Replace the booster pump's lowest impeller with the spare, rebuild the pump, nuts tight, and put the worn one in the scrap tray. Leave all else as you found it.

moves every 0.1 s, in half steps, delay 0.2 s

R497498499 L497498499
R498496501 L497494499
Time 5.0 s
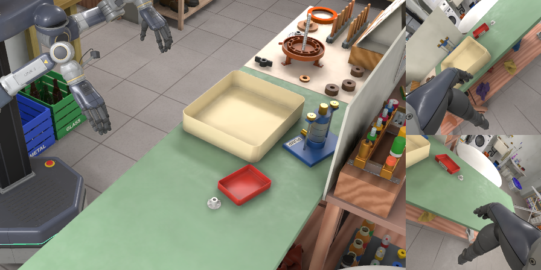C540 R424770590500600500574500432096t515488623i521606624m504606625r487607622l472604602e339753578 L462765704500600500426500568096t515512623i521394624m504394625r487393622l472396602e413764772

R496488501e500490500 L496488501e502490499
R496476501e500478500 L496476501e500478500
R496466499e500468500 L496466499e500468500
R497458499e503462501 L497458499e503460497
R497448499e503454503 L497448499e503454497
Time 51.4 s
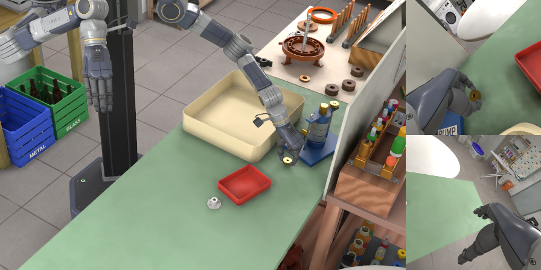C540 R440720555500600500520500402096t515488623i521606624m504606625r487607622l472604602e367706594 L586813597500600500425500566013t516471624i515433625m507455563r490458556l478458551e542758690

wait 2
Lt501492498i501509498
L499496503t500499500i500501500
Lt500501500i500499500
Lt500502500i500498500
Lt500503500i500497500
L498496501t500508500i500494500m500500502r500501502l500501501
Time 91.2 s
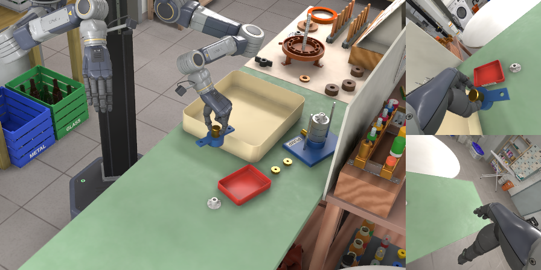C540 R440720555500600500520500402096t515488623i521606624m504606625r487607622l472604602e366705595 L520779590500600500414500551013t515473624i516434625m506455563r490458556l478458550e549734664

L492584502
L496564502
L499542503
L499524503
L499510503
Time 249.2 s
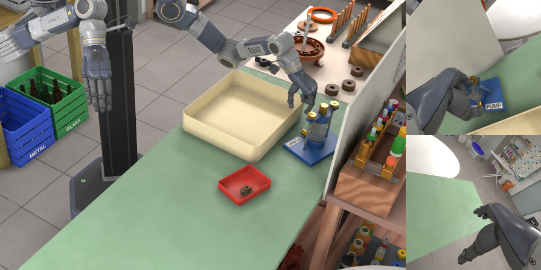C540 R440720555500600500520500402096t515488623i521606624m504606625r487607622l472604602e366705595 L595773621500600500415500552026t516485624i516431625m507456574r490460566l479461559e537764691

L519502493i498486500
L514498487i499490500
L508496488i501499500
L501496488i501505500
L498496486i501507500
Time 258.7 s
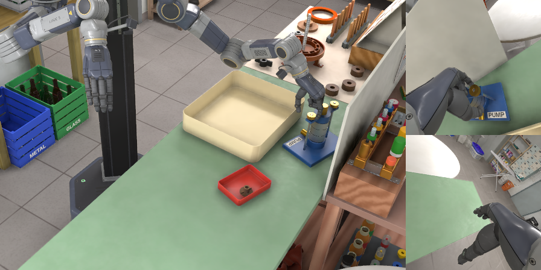C540 R441720555500600500520500402096t515488623i521606624m504606625r487607622l472604602e366705595 L600774616500600499414501552033t515485624i515418626m507456574r490460566l478461560e540761687

L468500497i501516498
L474498505i500515498
L479498512
L484500512i499495501e498504510
L488500512i499490501
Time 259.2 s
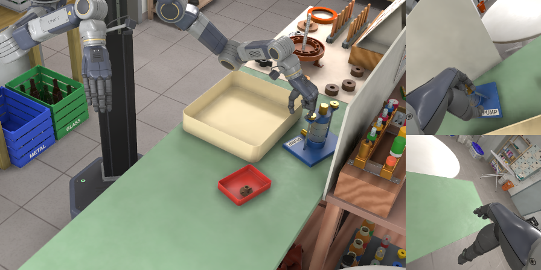C540 R440720555500600500520500402096t515488623i521606624m504606625r487607622l472604602e366705595 L594774614500600499415500552025t515485624i516433624m507456574r490460566l478461560e538763686

L493498514i499490501
L497498517
L503498521i499497500
L510498522i499497500
L516498521
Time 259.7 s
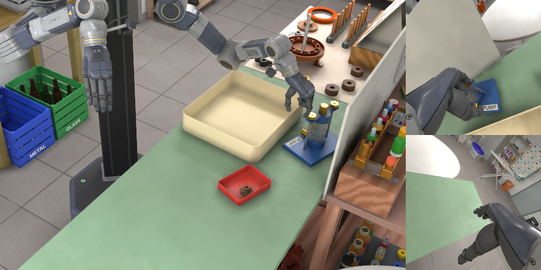C540 R440720555500600500520500402096t515488623i521606624m504606625r487607622l472604602e366705595 L592774617500600499415500553029t515485624i516424625m507456574r490460566l478461560e537765689

L522500519i498494501
L524500513i498492501
L526500508i498489501
L525502502i498487501
L520502495i498487500
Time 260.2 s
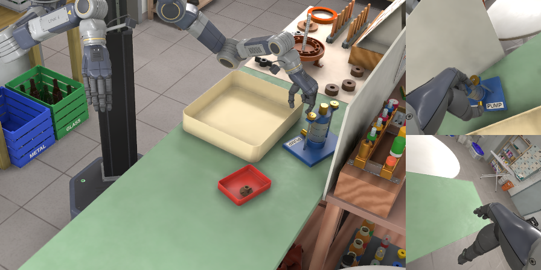C540 R440720556500600500520500402096t515488623i521606624m504606625r487607622l472604602e366705595 L596774622500600499415500552027t515485624i515429625m507456574r490460566l478461560e537764691

L512500488i499490500
L508496488
L503496488i501504500
L499496487i502506500
L493496485i502506500
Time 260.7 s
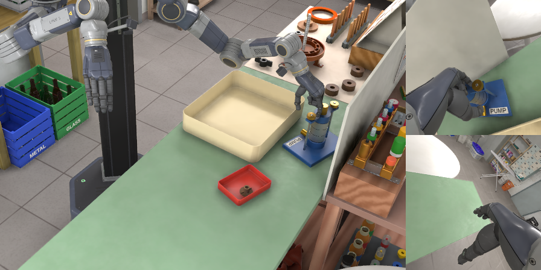C540 R441720555500600500520500402096t515488623i521606624m504606625r487607622l472604602e366705594 L601774619500600500415500552034t515485624i513415625m507456574r490460566l478461560e539762689

L487498482i502505500
L481498482i501506500
L474498486i502508500
L471498489i502510500
L470498496i502512499
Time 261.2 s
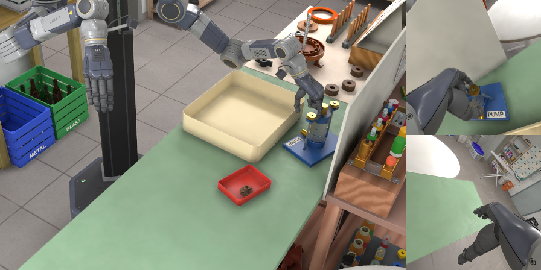C540 R441720555500600500520500402096t515488623i521606624m504606625r487607622l472604602e366705594 L600774616500600500414500552034t515485624i514416625m507456574r490460566l478461560e540761687

L473500504i501513499e498504505
L478500510i500511499
L484498514
L488498512i499496500
L493500514i499494501
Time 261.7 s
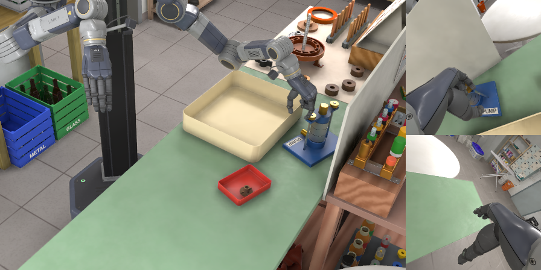C540 R440720555500600500520500402096t515488623i521606624m504606625r487607622l472604602e366705595 L593774614500600499415500552027t515485624i516429625m507456574r490460566l478461560e538763688

L497500517i499494501
L503498521i499496500
L508498523
L516498521i499496500
L522498519i498494500
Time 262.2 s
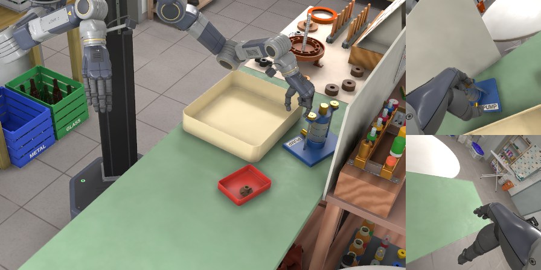C540 R440720555500600500520500402096t515488623i521606624m504606625r487607622l472604602e366705595 L592774618500600500415500553029t515485624i516426625m507456574r490460566l478461560e537765690

L525500515i498492501
L526500508i498489501
L524502500i498488501
L519502493i499488500
L512500488i499490500
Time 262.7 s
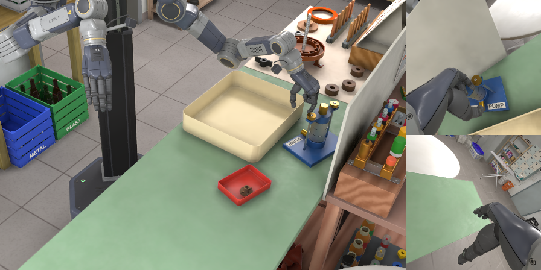C540 R440720556500600500520500402096t515488623i521606624m504606625r487607622l472604602e366705595 L597774622500600500415500552028t515485624i515427625m507456574r490460566l478461560e538764691

L508496488i500496500
L503496488i501501500
L499496487i501505500
L493496485i501506500
L488498484i501507500
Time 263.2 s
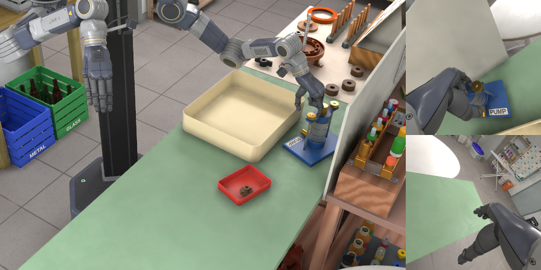C540 R440720555500600500520500402096t515488623i521606624m504606625r487607622l472604602e366705595 L601775619500600500415500552034t515485624i514416625m507456574r490460566l478461560e539762689

hold
Li502508500
Li502509500
Li502510500
Li502511500
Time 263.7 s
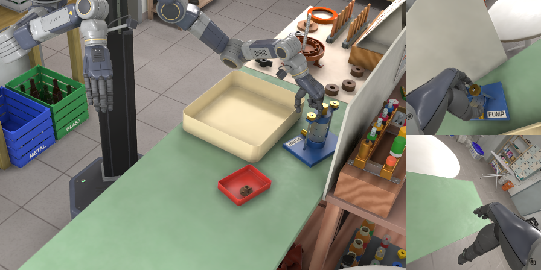C540 R441720555500600500520500402096t515488623i521606624m504606625r487607622l472604602e366705595 L600775616500600500414500552033t515485624i514417625m507456574r490460566l478461560e540762687

Li502512499
L491498500
Li503513499
Li503514499
hold
Li502515498
Li501516498
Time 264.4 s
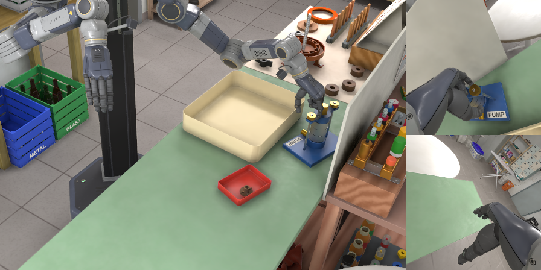C540 R441720555500600500520500402096t515488623i521606624m504606625r487607622l472604602e366705595 L600775616500600499414500552033t515485624i515418626m507456574r490460566l478461560e540762687

hold
Li501517498
L484498499
L475498494i502518498
L468498493i502519497
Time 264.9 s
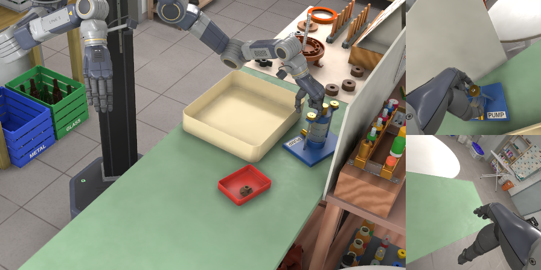C540 R441720555500600500520500402096t515488623i521606624m504606625r487607622l472604602e366705595 L600775615500600499414501552032t515485624i515419625m507456574r490460566l478461560e540762687

L468498497
L473498508i500518497
L479498512i500507499e497502508
L485500509i499490502
L487502510i498486503
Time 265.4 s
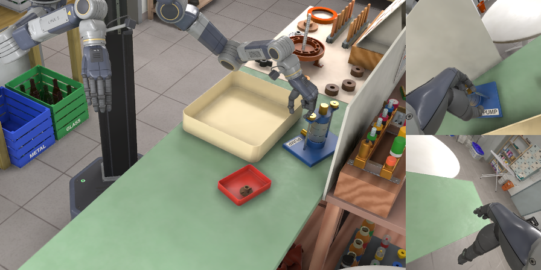C540 R440720555500600500520500402096t515488623i521606624m504606625r487607622l472604602e366705595 L594774614500600499415500552023t515485624i517437623m507456574r490460566l478461560e538763687

L491500515i498487502
L495498518
L502496519i500497500
L507498521i500497500
L515498522
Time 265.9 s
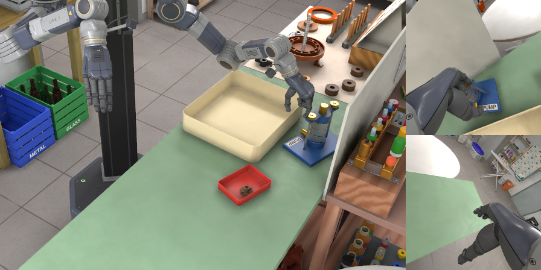C540 R440720555500600500520500402096t515488623i521606624m504606625r487607622l472604602e366705595 L592775617500600500415500552029t515485624i515424626m507456574r490460566l478461560e537765689

L520498519i499495500
L524500513i498493500
L526500508i498491500
L523500502i498489500
L520502495i498488500
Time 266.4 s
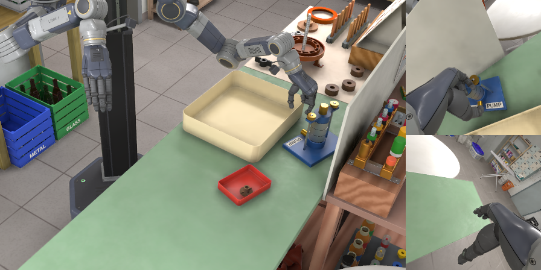C540 R440720556500600500520500402096t515488623i521606624m504606625r487607622l472604602e366705595 L596774622500600500415500552027t515485624i516429625m507456574r490460566l478461560e537765691

L515500489i499490501
L509498487i500494501
L503496488i501500500
L499496487i501505500
L493498485i501506500
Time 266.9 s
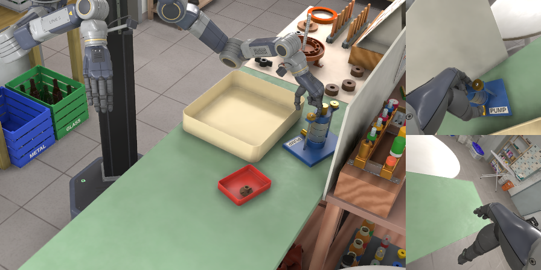C540 R441720555500600500520500402096t515488623i521606624m504606625r487607622l472604602e366705594 L600775619500600500415500552034t515485624i514415626m507456574r490460566l478461560e539762690

L487498482i501506500
L481498482i502507500
L476498482i502509500
L472498487i502511500
L469498495i502513500
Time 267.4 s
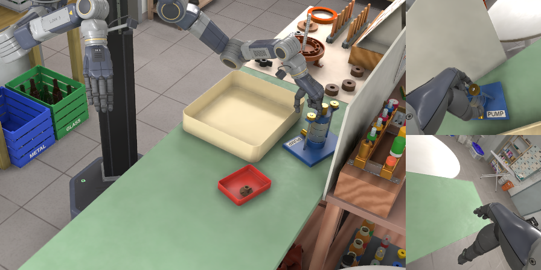C540 R441720555500600500520500402096t515488623i521606624m504606625r487607622l472604602e366705594 L599775615500600499414500552034t515485624i514415625m507456574r490460566l478461560e539762687

L470498503i501513499e498504505
L475500507i501512499
L501498497500500500500i500505499
L527498481i499496500
L538498491i499494501
